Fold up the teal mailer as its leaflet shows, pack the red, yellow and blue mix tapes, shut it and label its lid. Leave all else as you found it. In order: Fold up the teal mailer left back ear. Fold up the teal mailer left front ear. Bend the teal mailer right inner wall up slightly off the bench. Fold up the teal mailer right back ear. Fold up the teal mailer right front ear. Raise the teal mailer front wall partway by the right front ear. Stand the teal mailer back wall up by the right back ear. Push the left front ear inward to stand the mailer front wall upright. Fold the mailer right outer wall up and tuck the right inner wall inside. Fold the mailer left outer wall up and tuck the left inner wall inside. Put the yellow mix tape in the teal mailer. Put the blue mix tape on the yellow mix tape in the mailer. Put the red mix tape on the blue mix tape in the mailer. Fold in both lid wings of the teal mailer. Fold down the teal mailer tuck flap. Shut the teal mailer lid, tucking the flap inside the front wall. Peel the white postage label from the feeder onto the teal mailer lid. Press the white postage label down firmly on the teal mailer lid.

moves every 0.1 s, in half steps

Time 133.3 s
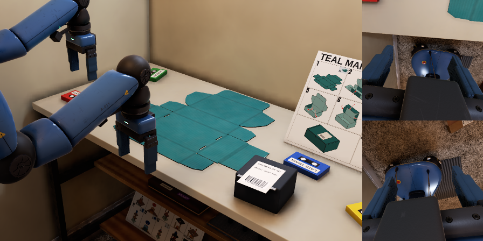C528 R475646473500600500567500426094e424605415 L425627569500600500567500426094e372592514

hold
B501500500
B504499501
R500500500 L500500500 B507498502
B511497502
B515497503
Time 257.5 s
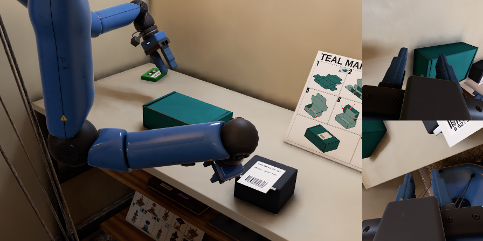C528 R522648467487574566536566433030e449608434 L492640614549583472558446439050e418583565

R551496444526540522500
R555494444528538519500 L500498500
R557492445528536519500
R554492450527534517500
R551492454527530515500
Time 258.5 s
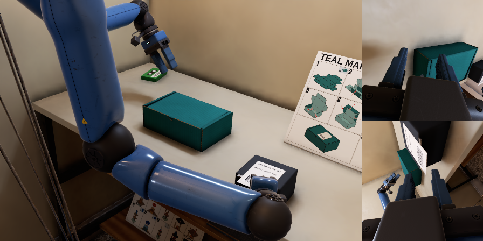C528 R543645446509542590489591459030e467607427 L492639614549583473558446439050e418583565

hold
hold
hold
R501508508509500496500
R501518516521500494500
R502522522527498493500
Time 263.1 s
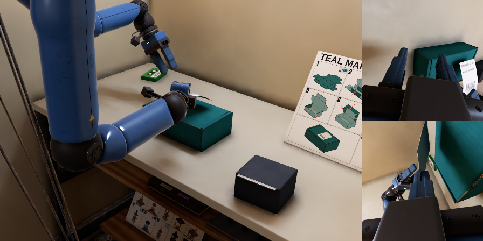C528 R505634551517523596489597478000e451608429 L492639614549583472558446439050e418583565

R500506498498500502500
R500514498496500503500
R500522500494500503500
R500526500495500505500
R498528498495500505500
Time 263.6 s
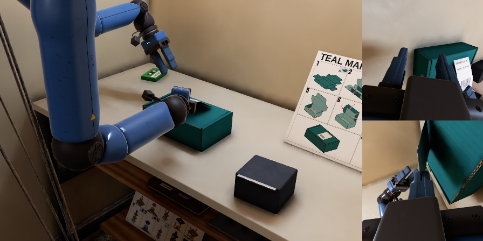C528 R505639551516528595486596474000e452609430 L492639614549583472558446439050e418583565

R497530496495500505500
R495532495495500505500
R495532495493500505500
R497528496495500505500
R500520498496500503514
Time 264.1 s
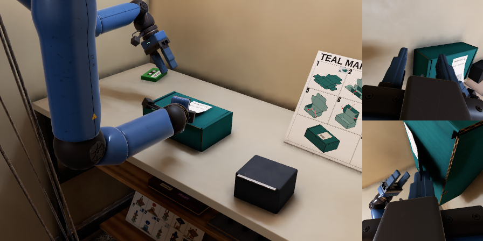C528 R504648550515533593482593470000e452609431 L492639614549583472558446439050e418583565

R500510498
hold
R500494500
R497492496
R492492489
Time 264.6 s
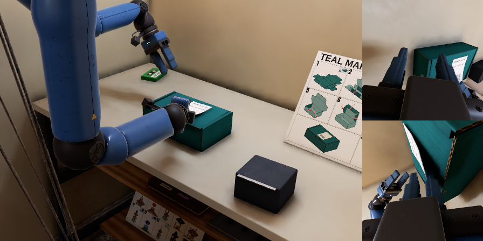C528 R504647550515534593482593469014e452609431 L492639614549583472558446439050e418583565

R485494482
R475494472
R470494467
R480496477
hold
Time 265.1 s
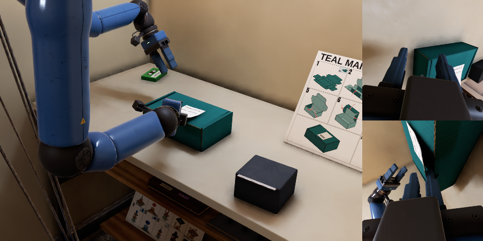C528 R498646543515534593482593469014e447608423 L492639614549583473558446439050e418583565

hold
hold
hold
hold
hold
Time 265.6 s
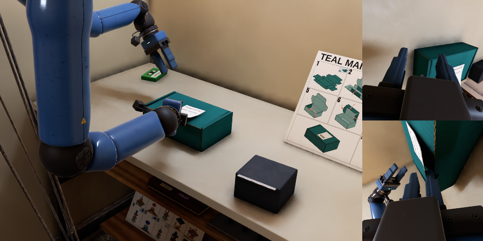C528 R498646543515534593482593469014e447608424 L492639614549583472558446439050e418583565

R500498500500500500486 L507498482508516501460
L518498464515534503460
L525496455519542507460
L527496448521548506463
L531496444523552506500
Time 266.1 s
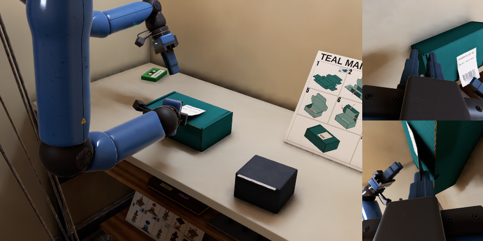C528 R498646543515534593481593469000e447608424 L498639603535589471533460414011e423582561

R500498500502500500500 L532494441524554508500
R500488502509500492500 L530494440524556508500
R503480506516500487500 L532494439526556508500
R510480510514500489500 L532496439526556508500
R520482519509500492500 L532498439524556508500
